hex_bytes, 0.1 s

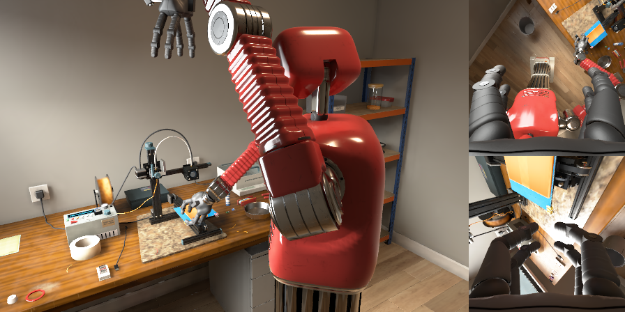R -210 642 1239, -61 68 40, 42 71 -57, 24, tips 18 -20 147, 18 20 147, -18 20 147, -18 -20 147. L -158 -9 908, -13 99 4, 28 0 96, 126, tips 18 74 147, 18 -74 147, -18 -74 147, -18 74 147. Camera 794, -1 30 95, 100 3 0

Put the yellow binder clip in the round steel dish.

81C81A7F67F6842786CEC800800800800800800800800800800800800800800800800800800000800800800800800800800800800800800800
